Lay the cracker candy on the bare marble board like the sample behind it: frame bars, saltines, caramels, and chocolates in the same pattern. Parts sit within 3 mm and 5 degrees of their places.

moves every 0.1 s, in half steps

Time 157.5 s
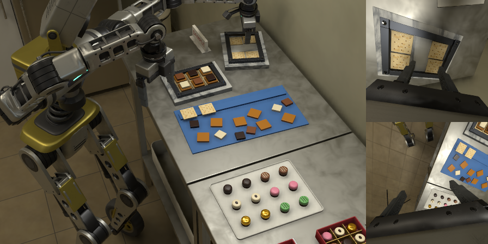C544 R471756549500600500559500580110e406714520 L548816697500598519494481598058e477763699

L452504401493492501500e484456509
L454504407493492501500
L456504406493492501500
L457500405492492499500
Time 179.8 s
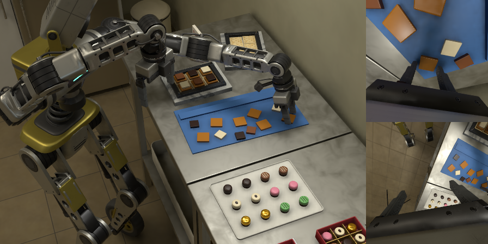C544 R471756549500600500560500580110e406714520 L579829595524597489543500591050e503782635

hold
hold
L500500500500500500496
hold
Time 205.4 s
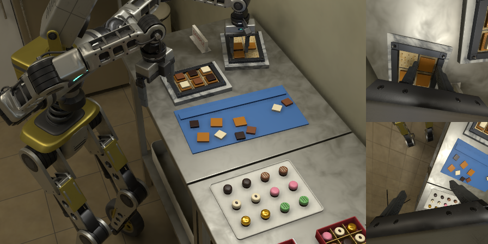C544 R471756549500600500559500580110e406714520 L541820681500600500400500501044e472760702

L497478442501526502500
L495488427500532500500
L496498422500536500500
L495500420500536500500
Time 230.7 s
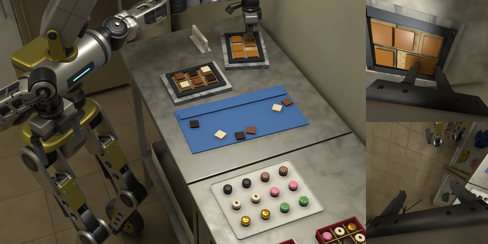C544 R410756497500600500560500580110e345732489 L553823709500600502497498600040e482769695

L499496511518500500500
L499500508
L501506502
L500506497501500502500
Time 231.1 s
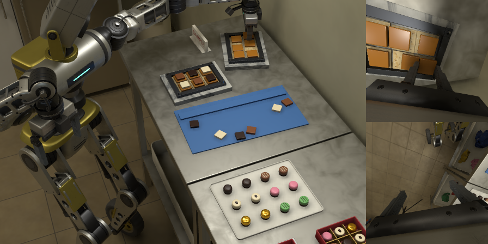C544 R410756497500600500560500580110e345732489 L553823711500599512497488599040e482769695

L500502494
L501500492
L501500489
L500500487
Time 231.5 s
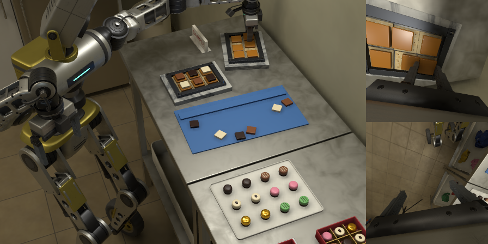C544 R410756497500600500560500580110e345732489 L553823709499599512498488599040e482769695

L500500487
L501500489
L501500492
L500500494
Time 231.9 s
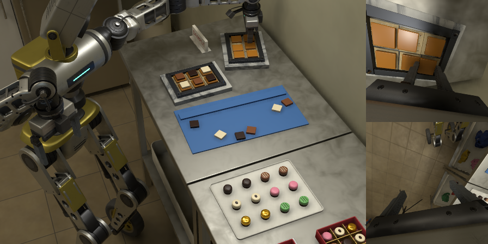C544 R410756497500600500560500580110e345732489 L553823707499599512498488599040e482769695

hold
L500498500496500498500
L501496502492500499500
L501498510487498500500
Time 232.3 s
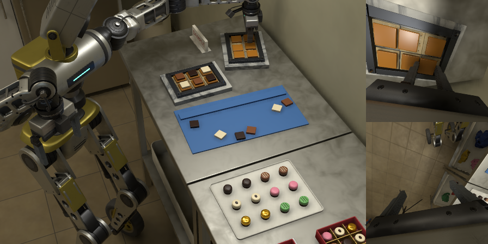C544 R410756497500600500560500580110e345732489 L553822707500600509497491600040e482769695

L500502513484500500500
L499504511487500498500
L500504506493500498500
L500504503
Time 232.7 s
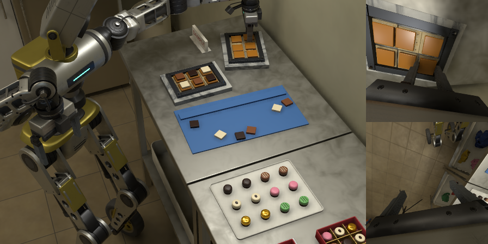C544 R410756497500600500560500580110e345732489 L553823709500600500497500600040e482769695

hold
hold
hold
L500500500500500500510
L500500500500500500504
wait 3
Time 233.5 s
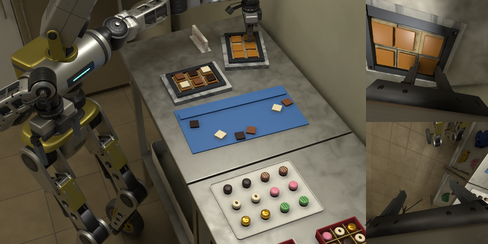C544 R410756497500600500560500580110e345732489 L553823709500600500497500600043e483769694

hold
hold
hold
L500494500
L500486500
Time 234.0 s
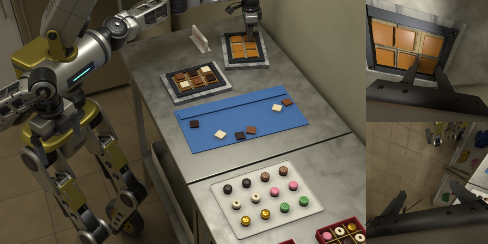C544 R410756497500600500560500580110e345732489 L553823709500600500497500600044e483769694

L493484495
L478490484503500500500
L465496478506500500500
L459498474507500502500
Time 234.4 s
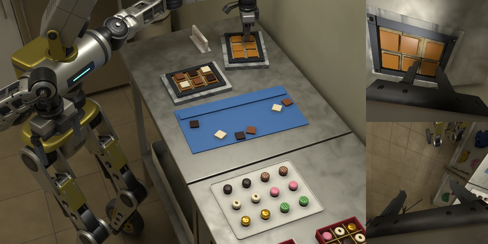C544 R410756497500600500560500580110e345732489 L549821706500600503497497600044e477766699

L459500474506500500500
L463502476506500500500
L472506482
L489512491
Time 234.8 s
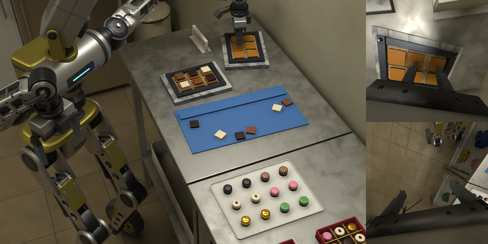C544 R410756497500600500560500580110e345732489 L541821701500600507497493600044e470760704

L499514498
L500512500
L500506500
L500502503
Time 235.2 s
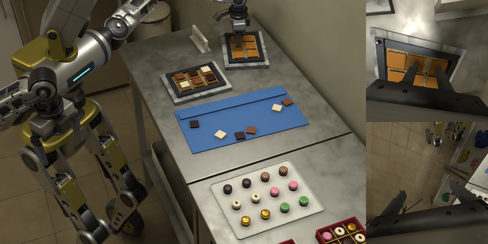C544 R410756497500600500560500580110e345732489 L541823701500600507497493600044e470760704

L500502506
L499502508
L499502511
L498502510
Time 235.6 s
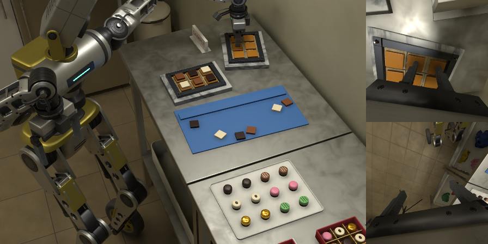C544 R410756497500600500560500580110e345732489 L541823702500600506497494600044e470760704

L500502506
L500502503
L500500503
L500498503
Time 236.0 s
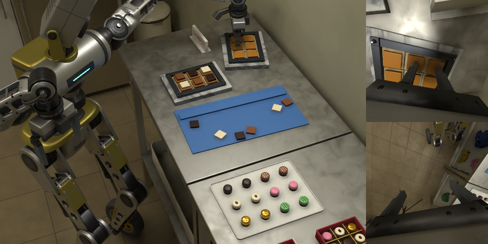C544 R410756497500600500560500580110e345732489 L541823703500600506497494600044e469760704

L500490500
L502480499
L500480500
L500490500
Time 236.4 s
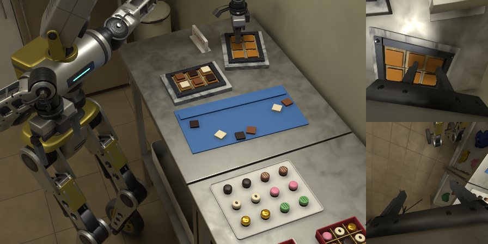C544 R410756497500600500560500580110e345732489 L541820703500600507497493600044e469760705

hold
hold
hold
L500498500
hold
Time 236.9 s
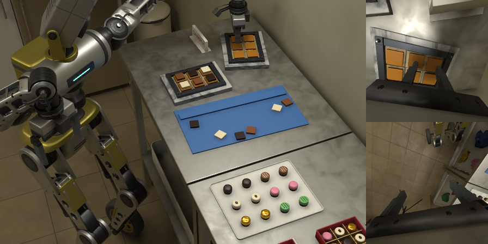C544 R410756497500600500560500580110e345732489 L541820703500600507497493600044e469759705

hold
hold
L502500475492500499500
L502500448482500500500
L504502431476500500500
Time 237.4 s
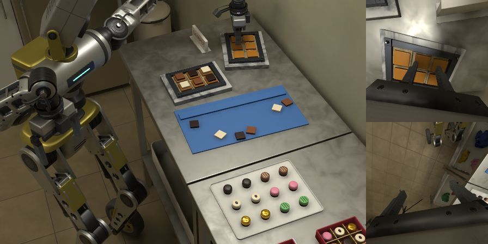C544 R410756497500600500560500580110e345732489 L541820698500600500497500600044e469760704

L504502428475500498500
L503504436476500500500
L502506451482500500500
L501506470489500499500
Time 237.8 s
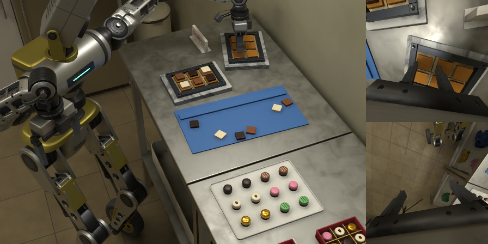C544 R410756497500600500560500580110e345732489 L542821684500599483497517599044e470761704

L501502489
L500500497
hold
hold
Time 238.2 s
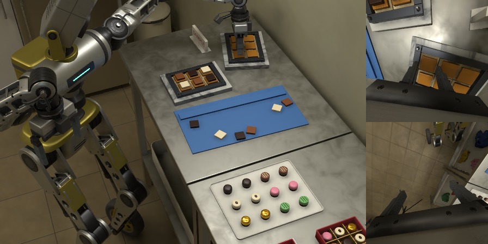C544 R410756497500600500560500580110e345732489 L542821682501598481497519598044e470761704

hold
L500506500
L500512500
L500514500
L500512500
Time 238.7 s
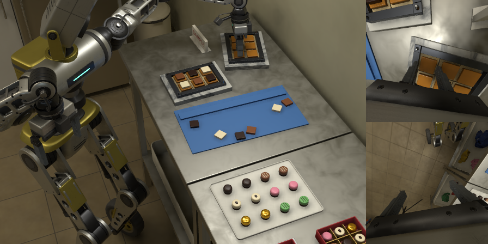C544 R410756497500600500560500580110e345732489 L542823682501598481497519598044e470761704

L500510500
L500506500
L500504500
hold
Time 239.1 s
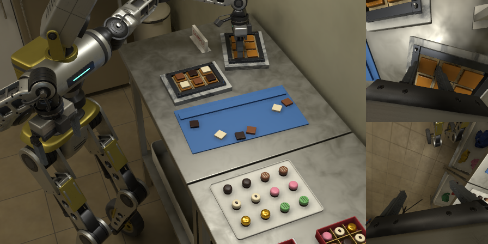C544 R410756497500600500560500580110e345732489 L542824682501598481497519598044e471761704

L501502502
L500502503
hold
L500502506
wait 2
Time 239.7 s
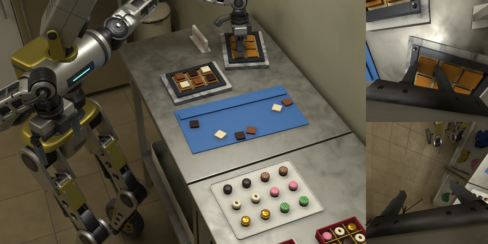C544 R410756497500600500560500580110e345732489 L542824683501598481497519598044e470761704

L501498502
L501494502
L500484500
L500478503
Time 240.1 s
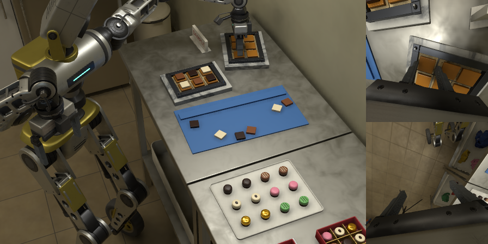C544 R410756497500600500560500580110e345732489 L542822683501598481497519598044e470761704

L498482523506500500500
L498490544511500501500
L497500561517500501500
L497506566520500501500
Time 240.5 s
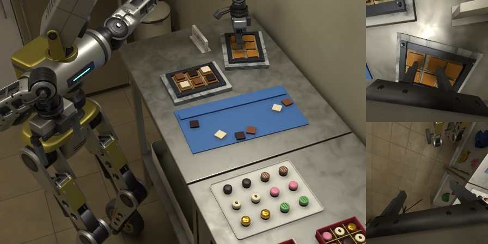C544 R410756497500600500560500580110e345732489 L541821694500600491497509600044e470760704

L497508561518500500500
L496506551514500501500
L498504531508500501500
L499502511
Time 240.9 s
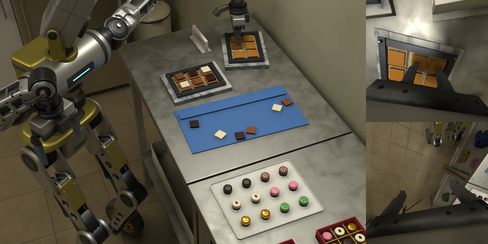C544 R410756497500600500560500580110e345732489 L541822702500600499497501600044e469759705

hold
L500500500
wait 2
L501506502
L500512503502500499500
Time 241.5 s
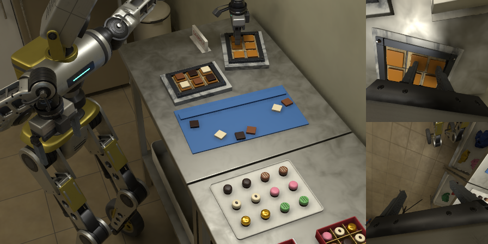C544 R410756497500600500560500580110e345732489 L541822703500600500497500600044e469759705

L498512501
L498508501
L500506500
hold
L500502497
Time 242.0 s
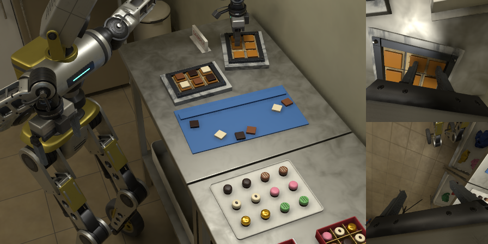C544 R410756497500600500560500580110e345732489 L540824703500600500497500600044e469759705

L502502496501500502500
L502502496507500502500
L500500497511500501500
L500500497508500501500
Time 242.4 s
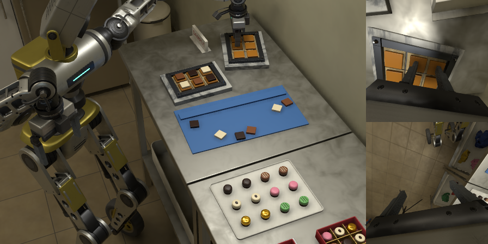C544 R410756497500600500560500580110e345732489 L541824703500600505497495600044e469759704

L500502497
L502502496
L502502496
L502502496
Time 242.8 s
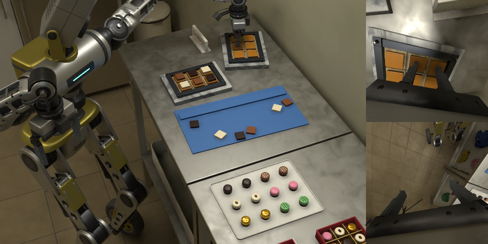C544 R410756497500600500560500580110e345732489 L541823702500600506497494600044e470760704

hold
L500500500
L500494500497500500500
L500484500494500500500
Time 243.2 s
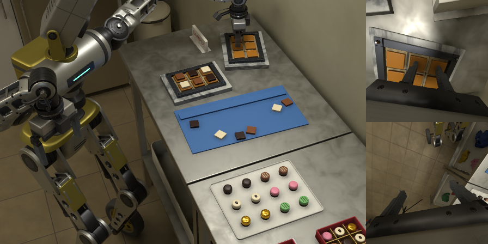C544 R410756497500600500560500580110e345732489 L541823702500600505497495600044e470760704

L500478500492500499500
L500482500492500499500
hold
L501498502
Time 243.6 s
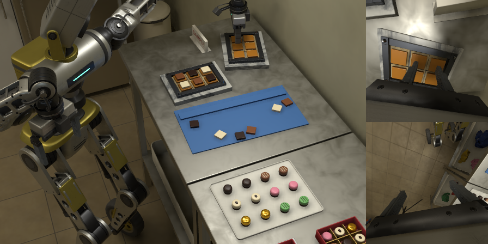C544 R410756497500600500560500580110e345732489 L541820702500600500497500600044e469759705

hold
hold
L498500476503500500500
L495500451506500500500
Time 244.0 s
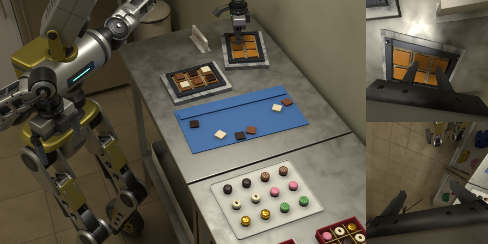C544 R410756497500600500560500580110e345732489 L541819698500600502497498600044e469759705

L496500434508500501500
L497502426508500501500
L497508432508500501500
L497512447506500500500
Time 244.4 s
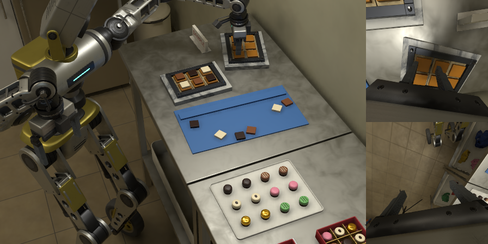C544 R410756497500600500560500580110e345732489 L540820683500600508497492600044e472761703

L496514471
L498514491
L500512500
L500510500
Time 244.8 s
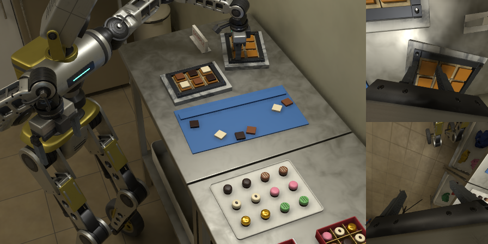C544 R410756497500600500560500580110e345732489 L540823681500600508497492600044e473762702

hold
L500502503
hold
L501502504
hold
